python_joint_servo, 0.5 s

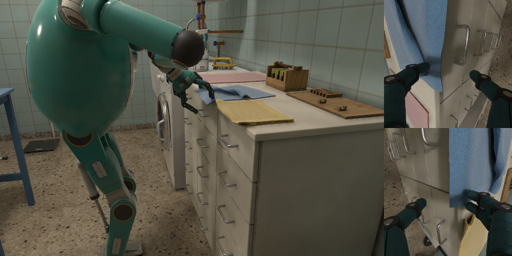R joints 64 47 -85 134 18 -93 103, 395 -113 858, 67 0 -75, 75 0 67, 68, tips 0 -46 146, 12 38 147, -12 38 147. L joints 69 40 -87 131 21 -96 106, 392 76 862, 66 0 -76, -76 1 -66, 78, tips 0 47 146, 12 -39 147, -12 -59 147. Torso joints 487. Base. Camera 129 -1150 1133, 20 92 -34, 98 -21 -1
right.servo_j([1.121, 0.824, -1.482, 2.340, 0.306, -1.630, 1.796])
right.gripper.move(0.068)
right.move_thumb(0.000, -0.046, 0.146)
right.move_index(0.012, 0.038, 0.147)
right.move_middle(-0.012, 0.038, 0.147)
left.servo_j([1.203, 0.702, -1.513, 2.286, 0.375, -1.679, 1.854])
left.gripper.move(0.078)
left.move_thumb(0.000, 0.047, 0.146)
left.move_index(0.012, -0.039, 0.147)
left.move_middle(-0.012, -0.059, 0.147)
torso.move(0.487)
base.move(0.000, 0.000, 0.000)

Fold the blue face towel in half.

right.servo_j([1.050, 0.741, -1.669, 2.290, -0.197, -1.748, 1.882])
right.gripper.move(0.055)
right.move_thumb(0.000, -0.039, 0.146)
right.move_index(0.012, 0.035, 0.147)
right.move_middle(-0.012, 0.036, 0.147)
left.servo_j([1.132, 0.669, -1.716, 2.266, -0.122, -1.788, 1.939])
left.gripper.move(0.069)
left.move_thumb(0.000, 0.043, 0.146)
left.move_index(0.012, -0.034, 0.147)
left.move_middle(-0.012, -0.055, 0.147)
